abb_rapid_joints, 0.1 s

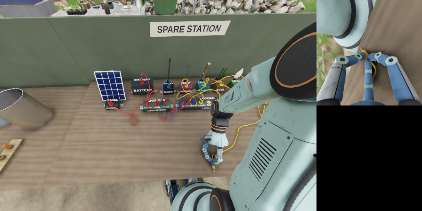R joints 15 16 134 -2 64 -5, 126 -62 12, -71 11 -70, 69 -10 -72, 8, tips 0 -18 147, 9 2 144, -9 2 144. Torso joints 141. Base. Head -3 54. Camera 57 206 581, 58 -3 -81, -5 -100 0
MoveAbsJ [15.0,16.0,134.0,-2.5,64.2,-5.4], vmax, fine, tool0;
g_MoveTo 8.0;
Set_thumb [0.0,-18.1,146.7];
Set_index [8.9,1.9,144.1];
Set_middle [-8.6,1.7,144.2];
Set_torso [141.4];
Set_base [0.0,0.0,0.0];
Set_head [-2.9,54.4];

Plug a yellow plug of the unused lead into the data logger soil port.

MoveAbsJ [15.9,13.4,132.1,-2.6,68.3,-6.1], vmax, fine, tool0;
g_MoveTo 0.0;
Set_thumb [0.0,-17.8,146.3];
Set_index [-3.1,2.1,138.6];
Set_middle [3.2,0.2,138.6];
Set_head [-3.0,54.3];
